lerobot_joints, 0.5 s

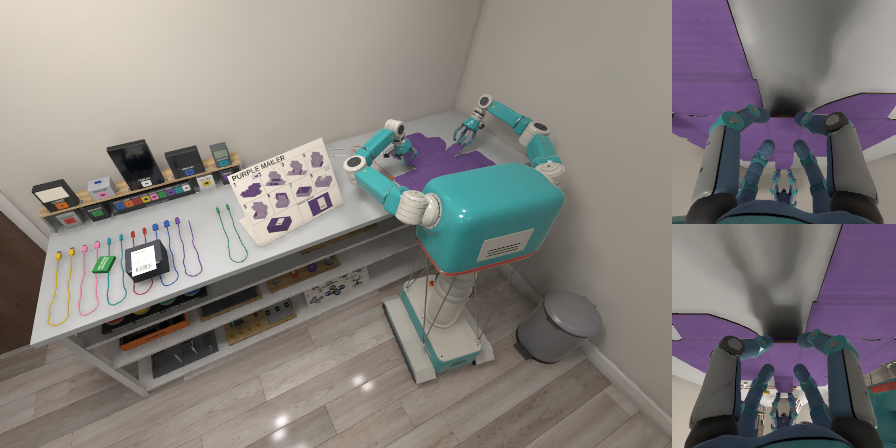R joints 81 52 -58 54 -69 92 54, 597 -280 64, -8 47 -88, -81 49 33, 37, tips 0 -25 123, 28 0 123, 0 25 123, -25 0 123. L joints 80 38 -54 85 -89 76 114, 541 44 62, 7 -48 -88, 59 73 -35, 36, tips 0 25 123, 29 0 124, 0 -25 123, -25 0 123. Torso joints 299. Base. Camera -615 736 973, 66 -19 -73, -28 -96 0
{"right_j1.pos": 81.2, "right_j2.pos": 52.3, "right_j3.pos": -58.4, "right_j4.pos": 53.9, "right_j5.pos": -69.0, "right_j6.pos": 91.8, "right_j7.pos": 54.4, "right_grip.pos": 29, "right_thumb_x.pos": 0.0, "right_thumb_y.pos": -25.0, "right_thumb_z.pos": 123.1, "right_index_x.pos": 28.1, "right_index_y.pos": 0.0, "right_index_z.pos": 122.7, "right_middle_x.pos": 0.0, "right_middle_y.pos": 25.0, "right_middle_z.pos": 123.3, "right_ring_x.pos": -25.1, "right_ring_y.pos": 0.0, "right_ring_z.pos": 123.3, "left_j1.pos": 79.7, "left_j2.pos": 38.0, "left_j3.pos": -54.1, "left_j4.pos": 84.8, "left_j5.pos": -89.3, "left_j6.pos": 76.1, "left_j7.pos": 114.4, "left_grip.pos": 29, "left_thumb_x.pos": 0.0, "left_thumb_y.pos": 25.1, "left_thumb_z.pos": 123.3, "left_index_x.pos": 29.5, "left_index_y.pos": 0.0, "left_index_z.pos": 123.5, "left_middle_x.pos": 0.0, "left_middle_y.pos": -24.6, "left_middle_z.pos": 123.1, "left_ring_x.pos": -24.9, "left_ring_y.pos": 0.0, "left_ring_z.pos": 123.3, "t1.pos": 298.6, "forward.pos": 0.0, "left.pos": 0.0, "turn_left.pos": 0.0}

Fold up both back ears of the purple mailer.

{"right_j1.pos": 82.5, "right_j2.pos": 50.5, "right_j3.pos": -58.2, "right_j4.pos": 61.3, "right_j5.pos": -68.6, "right_j6.pos": 88.6, "right_j7.pos": 63.5, "right_grip.pos": 29, "right_thumb_x.pos": 0.0, "right_thumb_y.pos": -25.5, "right_thumb_z.pos": 123.8, "right_index_x.pos": 18.2, "right_index_y.pos": 0.0, "right_index_z.pos": 121.7, "right_middle_x.pos": 0.0, "right_middle_y.pos": 25.1, "right_middle_z.pos": 122.5, "right_ring_x.pos": -25.1, "right_ring_y.pos": 0.0, "right_ring_z.pos": 123.3, "left_j1.pos": 84.8, "left_j2.pos": 29.7, "left_j3.pos": -55.3, "left_j4.pos": 76.7, "left_j5.pos": -90.5, "left_j6.pos": 75.0, "left_j7.pos": 116.3, "left_grip.pos": 29, "left_thumb_x.pos": 0.0, "left_thumb_y.pos": 25.8, "left_thumb_z.pos": 122.9, "left_index_x.pos": 17.3, "left_index_y.pos": 0.0, "left_index_z.pos": 121.1, "left_middle_x.pos": 0.0, "left_middle_y.pos": -24.8, "left_middle_z.pos": 122.8, "left_ring_x.pos": -25.4, "left_ring_y.pos": 0.0, "left_ring_z.pos": 123.0, "t1.pos": 298.0, "forward.pos": 0.0, "left.pos": 0.0, "turn_left.pos": 0.0}
